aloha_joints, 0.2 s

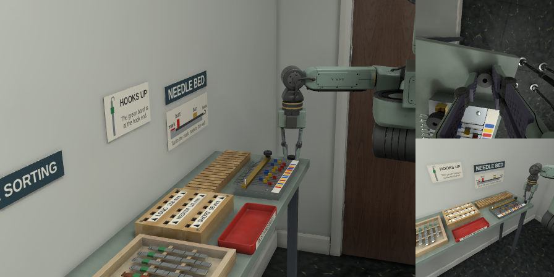R joints 100 101 -82 120 -76 91 100, 547 -260 25, 0 0 -100, -98 -18 0, 23. Torso joints 579. Base. Camera 220 1232 523, 37 -89 -28, -93 -37 -3
[1.752, 1.765, -1.425, 2.090, -1.331, 1.596, 1.744, 0.19, 0.579, 0.000, 0.000, 0.000]

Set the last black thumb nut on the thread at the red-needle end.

[1.753, 1.785, -1.391, 2.077, -1.297, 1.618, 1.734, 0.00, 0.579, 0.000, 0.000, 0.000]
